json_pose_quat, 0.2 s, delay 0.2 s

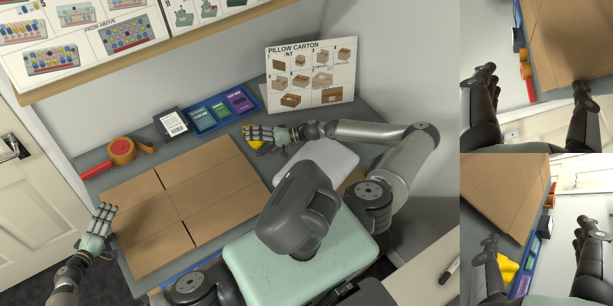R 556 -212 122, 44 82 -37, 17 33 93, 126, tips 0 -75 145, 23 73 146, 0 73 147, -23 73 147. L 527 382 85, 66 -67 -35, -23 26 -94, 126, tips 0 73 146, 23 -73 146, 0 -73 147, -23 -73 147. Camera -99 259 1258, 49 -27 -83, -48 -88 1
{"right": {"position": [0.556, -0.212, 0.122], "rotation": [0.135, 0.200, 0.804, 0.544], "gripper": 0.126, "thumb": [0.000, -0.075, 0.145], "index": [0.023, 0.073, 0.146], "middle": [0.000, 0.073, 0.147], "ring": [-0.023, 0.073, 0.147]}, "left": {"position": [0.527, 0.382, 0.085], "rotation": [0.221, -0.306, 0.761, -0.527], "gripper": 0.126, "thumb": [0.000, 0.073, 0.146], "index": [0.023, -0.073, 0.146], "middle": [0.000, -0.073, 0.147], "ring": [-0.023, -0.073, 0.147]}}

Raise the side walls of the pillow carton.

{"right": {"position": [0.551, -0.204, 0.095], "rotation": [0.142, 0.206, 0.804, 0.540]}, "left": {"position": [0.533, 0.392, 0.084], "rotation": [0.217, -0.304, 0.762, -0.529], "thumb": [0.000, 0.078, 0.144], "ring": [-0.023, -0.072, 0.147]}}
